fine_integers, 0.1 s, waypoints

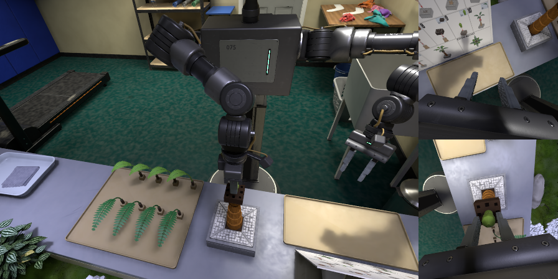R 568 -10 281, -1 0 -100, 100 0 -1, 33. L 473 345 273, 32 -27 -91, -64 -77 0, 43. Base. Camera 993 24 845, -73 -17 -66, -17 98 -7
56794,-967,28071,-22195,-22167,46,3319,47287,34525,27286,27540,-9947,6114,4343,0,0,0

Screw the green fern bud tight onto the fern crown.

56802,-1028,28018,-17992,-25694,66,3319,47290,34496,27297,27542,-9949,6116,4343,18,3,-5
